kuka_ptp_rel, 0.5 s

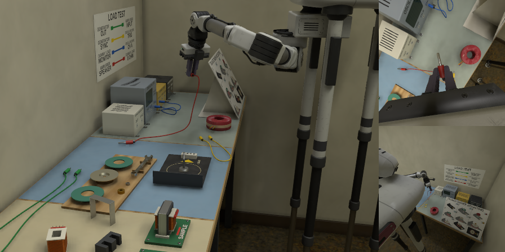R joints -74 102 71 128 -111 -81 -1, 622 -3 262, 16 -23 -96, -83 -56 0, 14. Torso joints 672. Base. Camera 515 1756 640, 6 -94 -33, -100 -7 1

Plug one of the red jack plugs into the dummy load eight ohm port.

PTP_REL {A1 17.35, A2 7.09, A3 4.63, A4 -1.82, A5 4.31, A6 5.34, A7 -26.18}
GRIP(0.0)
SET_torso({t1 -1.1})
